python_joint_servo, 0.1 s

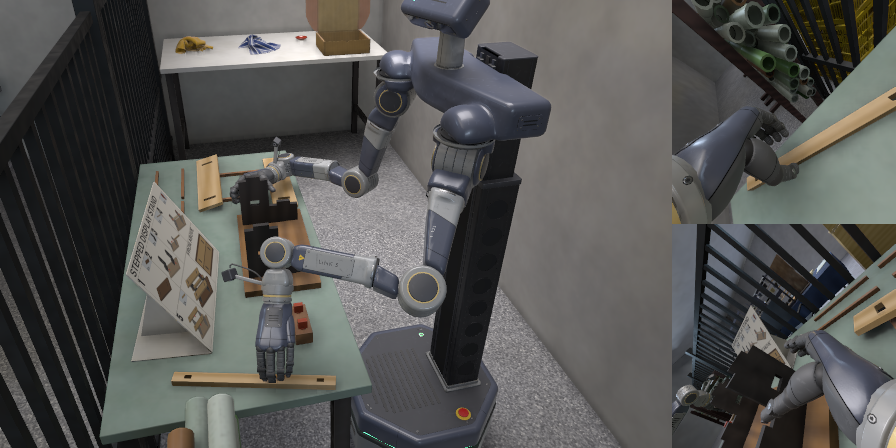R joints 34 22 16 59 85 -96 -8, 494 -288 109, 10 99 4, 100 -10 -1, 96, tips 15 -12 123, 21 106 124, 4 106 126, -13 106 122, -28 104 102. L joints 48 54 -76 80 13 -100 95, 537 366 58, 1 2 -100, -27 -96 -3, 44, tips 15 -17 125, 21 -76 125, 4 -76 125, -12 -77 122, -27 -79 109. Torso joints 565. Base. Camera 592 1148 916, -20 -81 -55, -97 24 0
right.servo_j([0.597, 0.381, 0.278, 1.028, 1.479, -1.671, -0.141])
right.gripper.move(0.096)
right.move_thumb(0.015, -0.012, 0.123)
right.move_index(0.021, 0.106, 0.124)
right.move_middle(0.004, 0.106, 0.126)
right.move_ring(-0.013, 0.106, 0.122)
right.move_little(-0.028, 0.104, 0.102)
left.servo_j([0.833, 0.941, -1.331, 1.395, 0.234, -1.747, 1.664])
left.gripper.move(0.044)
left.move_thumb(0.015, -0.017, 0.125)
left.move_index(0.021, -0.076, 0.125)
left.move_middle(0.004, -0.076, 0.125)
left.move_ring(-0.012, -0.077, 0.122)
left.move_little(-0.027, -0.079, 0.109)
torso.move(0.565)
base.move(0.000, 0.000, 0.000)

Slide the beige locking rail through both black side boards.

right.move_ring(-0.013, 0.106, 0.121)
right.move_little(-0.028, 0.104, 0.103)
left.servo_j([0.831, 0.929, -1.336, 1.383, 0.225, -1.733, 1.670])
left.move_thumb(0.015, -0.017, 0.124)
